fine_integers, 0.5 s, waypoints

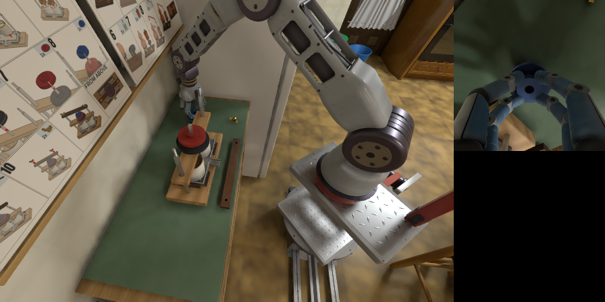R 507 -585 66, 1 0 -100, -97 -26 -1, 13, tips 19 -14 146, 18 15 146, -18 16 146, -18 -16 146. Base. Camera 742 97 688, -31 -53 -79, -86 51 0
50658,-58527,6565,-24869,19068,-39,1310,1886,-1407,14551,1842,1503,14576,-1842,1590,14621,-1842,-1591,14602,0,0,0

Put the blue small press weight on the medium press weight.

46933,-52871,16482,-29391,10832,-80,0,1863,-363,14088,1842,-188,13886,-1842,-197,13824,-1842,293,13808,22,27,0
